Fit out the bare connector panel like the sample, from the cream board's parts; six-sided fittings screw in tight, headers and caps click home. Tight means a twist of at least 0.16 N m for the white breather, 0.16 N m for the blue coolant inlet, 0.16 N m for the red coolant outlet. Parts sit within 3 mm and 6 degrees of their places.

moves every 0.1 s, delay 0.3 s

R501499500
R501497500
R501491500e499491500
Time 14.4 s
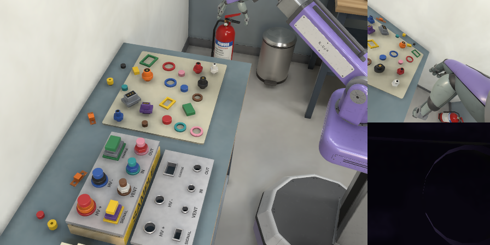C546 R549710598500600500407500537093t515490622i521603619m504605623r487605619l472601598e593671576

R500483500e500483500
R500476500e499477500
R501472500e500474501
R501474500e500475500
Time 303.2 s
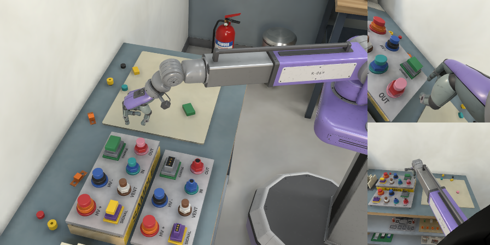C546 R460733479494600500400494496018t515521622i515573623m507536586r492531578l482532570e517686486

R484514566501501498500
R484515565
R484516566500500499500
R484518565500500499500
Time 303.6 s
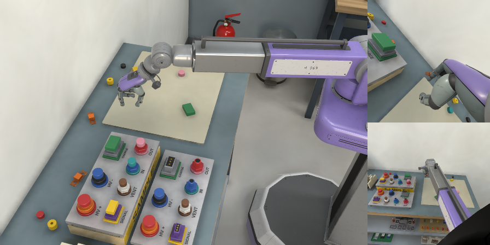C546 R453738506496600500400496497018t515521622i515573623m507536586r492531578l482532570e509690509

R484520564
R486520558501501499500
R488519551
R491518541
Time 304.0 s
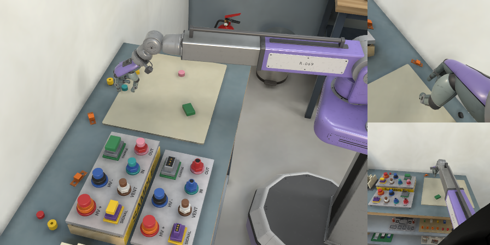C546 R445746533499600499400499497018t515521622i515573623m507536586r492531578l482532570e500695532

R493516531500500500500
R496513520
R498510511
R501505504
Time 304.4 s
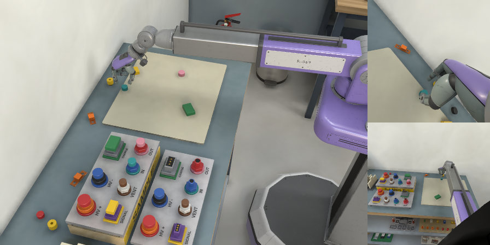C546 R440755553500600500400500498018t515521622i515573623m507536586r492531578l482532570e493702550

hold
hold
hold
hold
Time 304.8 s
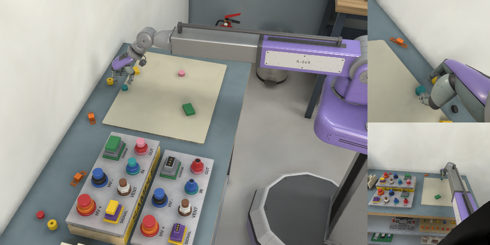C546 R439759557500600500400500497018t515521622i515573623m507536586r492531578l482532570e491707556

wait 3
R503499501
R505501501
R505504501
R503506501t500502500i500498500
R502508501t500505500i500495500
R501509501t500505500i500495500
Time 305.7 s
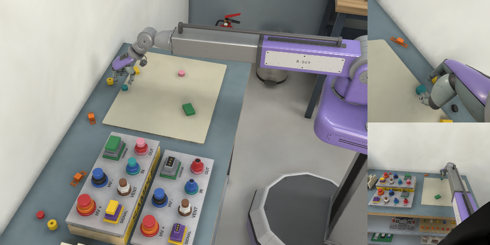C546 R440759557500600500400500498018t515521622i515573623m507536586r492531578l482532570e492707555

R501508500t500505500i500494500
R501505500t500504500
Rt499504500i500497500
Rt500504499i501495499r500500499
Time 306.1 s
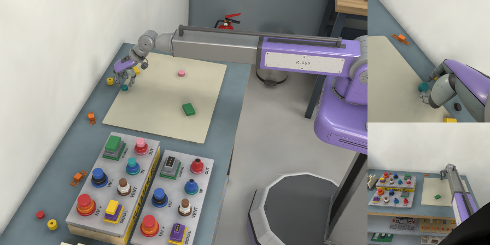C546 R440763557500600500400500498012t515525622i515569623m507536586r492531578l482532570e492710556

Rt501508497i502489498m500499496r500499497l501499497
Rt502512496i502485497m500498496r500499496l502499496
R501498501i502487497m500498496r500499496
R501492501t502513496m500498496r500499496l502500496
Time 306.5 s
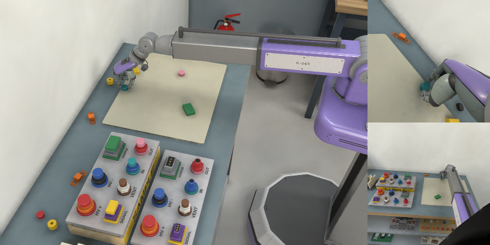C546 R440764557500600500400500498008t515528622i515566623m507536586r492531578l482532570e492712556

R503486498m500498496r500499496l501499496
R508481489m500499496r500499496l501499496
R514479477m500499496r500499496l501499496
R522480462m500499496r500499496
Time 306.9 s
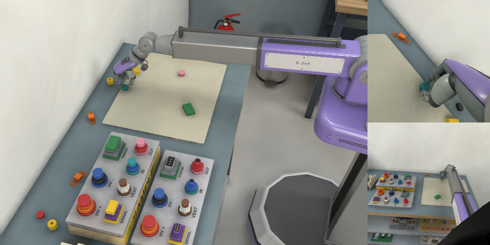C546 R440763557500600500400500498006t516528622i516563622m507534581r492530574l483531565e492711556

R529481448m500499496r500499496l500500497
R533482441m500499496r500499496
R534484439500499499500
R535486437m500500497r500500497l500501499
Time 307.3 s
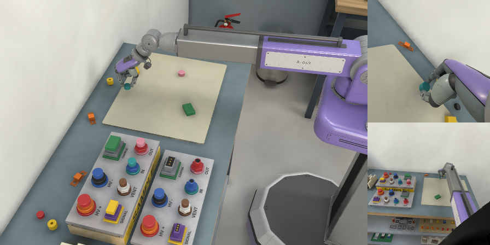C546 R445756548500600500400500498005t516528622i516563622m507532576r492528570l484530560e498704547

R535487437
R535488438
R535489438m500501498r500501498
R535491438499499500500
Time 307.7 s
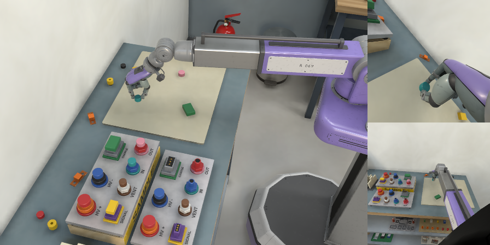C546 R459749523500600501400500497004t516528622i516563622m507531572r492528566l483530558e512699525

R535491438
R535492438
R535492438
R535494437500499499500
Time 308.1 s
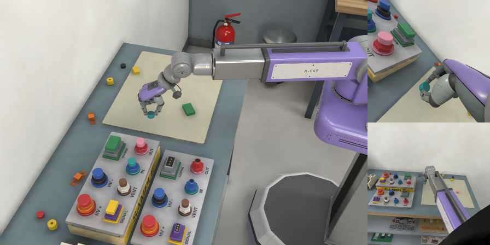C546 R473745496500600500400500497005t516528622i516563622m507532570r492528565l483531557e526695503

R535495437
R534497438
R534498440499499500500
R531500444
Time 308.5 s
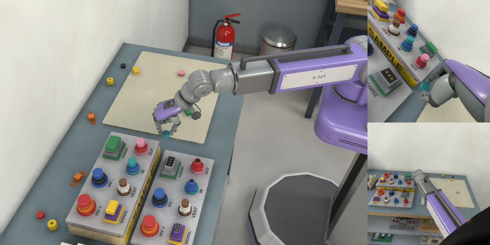C546 R490742467500600501400500496005t516528622i516563622m507532570r492529565l483531557e543693476

R528502451
R522506461
R516508473
R509510485
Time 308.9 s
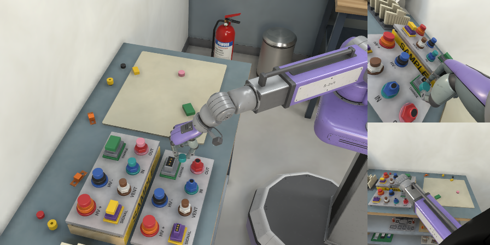C546 R502742445500600501400500495005t516528622i516563622m507532570r492529565l483531557e552693462

R504509495
R501506499
hold
hold
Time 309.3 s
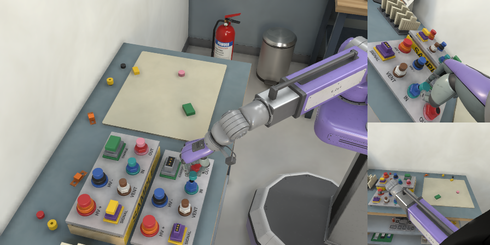C546 R509745432500600500400500495005t516528622i516563622m507532570r492529565l483531557e557695451

hold
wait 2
R500499502t503514496i501490498r499500498
hold
hold
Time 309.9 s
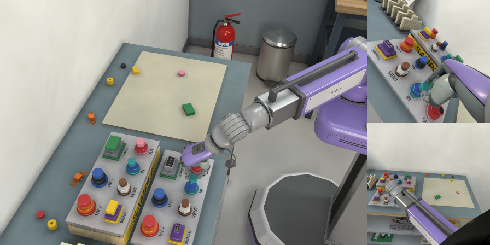C546 R509747432500600500400500495005t516528622i516563622m507532570r492529565l483531557e558697451

hold
R499500501
R497501500501500500500
R497502500
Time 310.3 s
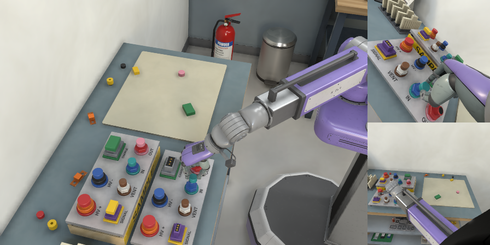C546 R509747432500600500400500495005t517528622i516563622m507532570r492528564l483531557e557697451

hold
R500501501
R500501501t500514495l501500500
R501503500
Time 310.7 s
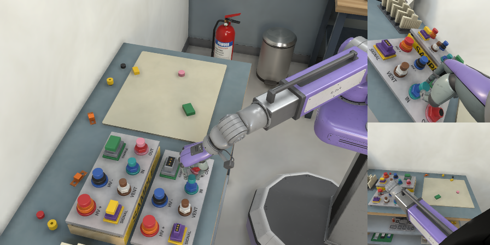C546 R508748432500600501400500495005t517528622i516563622m507532570r492528564l483531557e556697451

R501503500
R501503501
R500503501
R500504501
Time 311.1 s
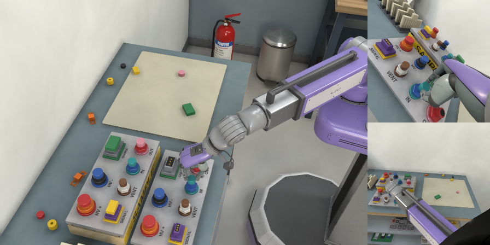C546 R508749432500600501400500495005t517528622i516563622m507532570r492528564l483531556e556699450

R500504501
R501503501
hold
hold
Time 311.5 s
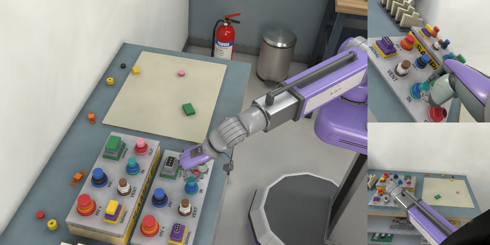C546 R508751432500600501400500495005t516528622i516563622m507532570r492528564l483531556e556700451

Rt500510497i501491498
R500499501t500504499i500497499r500500499
Rt500499500i500501500r500499500l500499500
R501500501r499500500l499500500
R501500501i500501500r500501500l500501500
R501499501t500499500i500501500r500501500l501501500
R500498501t500498500i500503500l501500500
R500496501t500494500i500508500m500500503r500500503l500500502
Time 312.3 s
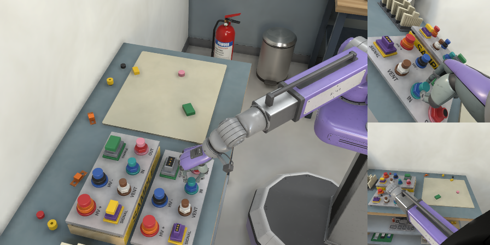C546 R508752432500600501400500495007t516526622i516565623m507533570r492528564l482531556e556701451

R501490501t499495500m500499507l500500508
R500485501500500501500t499498500i499504500m500502508r500501509l500500510
R497486500500500503500t499501500m500501506l500499508
R493491501499499506500m499503510l500501506
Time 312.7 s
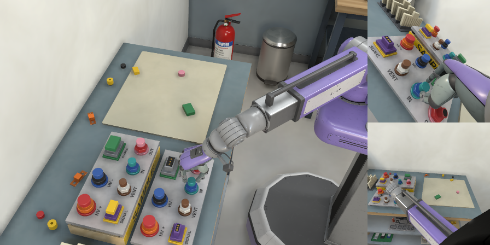C546 R508751432500600501400500495014t516523622i516570623m507532571r492529566l482531557e556699451

R489497501499499507500r499501503l500502505
R487501502499500507500m500503506r499501503
R491505501
R497508501m500501501r500501501
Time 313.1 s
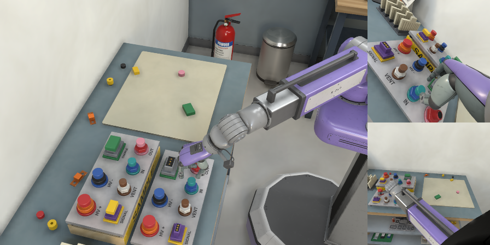C546 R506746432496600501400496494016t515522622i515573623m507534580r492530574l482531566e557697451

R501510501l500500501
R501512501m500500501
R500512501
Rt499498502l501500501
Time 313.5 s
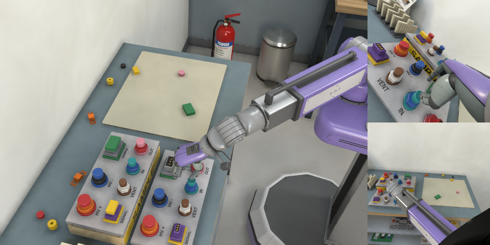C546 R502748432490599500401490494017t515523621i515572623m507536586r491531578l482532569e556700451

Rt499496503
hold
R497509502t499492504i500503500
R497503502t499490504
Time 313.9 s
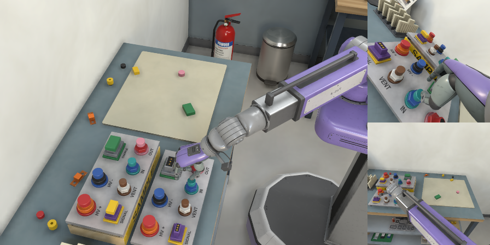C546 R503749432491600499401491494013t515526620i515572623m507536587r491531578l482532570e555701451

R498496502t499489504
R499488505t499490503
R501482511t499491501
R501482528t500500499
R500487544500500500500t500504498
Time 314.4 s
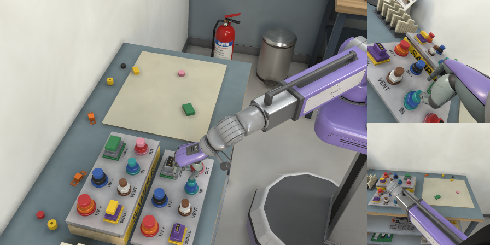C546 R502748432491600499401491494022t515519624i515575623m507536587r491531578l482532570e555699452

R499492559500500499500
R499495566t500503499
R499498572500500499500
R499500573500500498500
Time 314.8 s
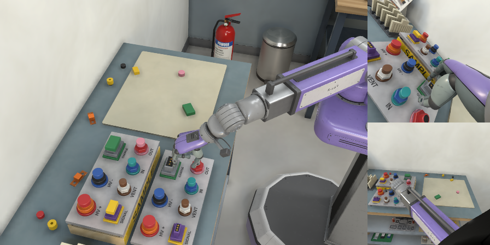C546 R502742442490600500401490494024t515517623i515575623m507536587r491531578l482532570e556695460

R498502572
R498503572501500499500
R499504572501500499500
R499504572501500498500
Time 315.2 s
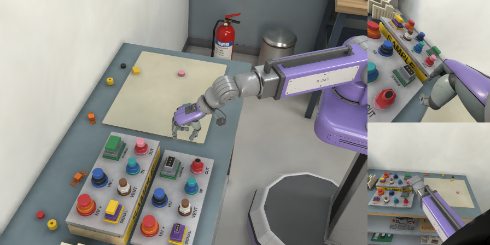C546 R501741474493600499400493494021t515520622i515575623m507536587r491531578l482532570e556694490

R499505571
R499505570501500499500
R499506571501500499500
R499507571501500498500
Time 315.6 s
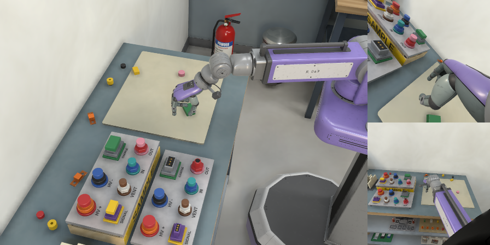C546 R500743504495600499400495494021t515520622i515575623m507536587r491531578l482532570e555695514

R499508571
R499509571501500499500
R499510570500500499500
R499511569500500498500
